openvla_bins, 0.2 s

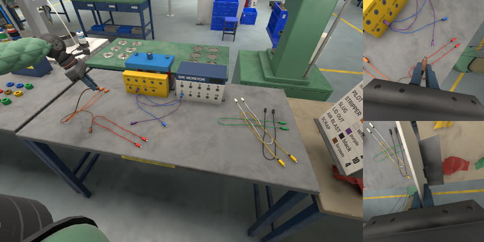R 688 -100 511, -20 67 72, 96 29 0, 4. L -406 -160 792, 40 59 70, 19 69 -70, 12. Base. Head 19 45. Camera 671, 0 -71 -71

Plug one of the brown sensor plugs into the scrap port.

128 128 128 128 128 128 0 158 112 149 128 99 99 15 128 128 128 128 128
